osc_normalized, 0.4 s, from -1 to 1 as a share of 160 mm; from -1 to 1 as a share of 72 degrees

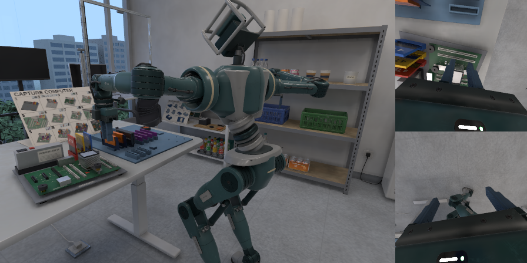R 140 -498 167, 1 1 -100, -91 -42 -1, 110. L 221 525 133, 0 -1 -100, -99 -11 0, 28. Base. Camera -645 826 413, 72 -64 -28, -66 -75 3

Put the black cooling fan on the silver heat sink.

[0.000, 0.000, 0.000, 0.000, 0.000, 0.000, -1.00, 0.489, -0.473, -0.030, -0.002, -0.001, -0.031, 0.49, 0.000, 0.000, 0.000]
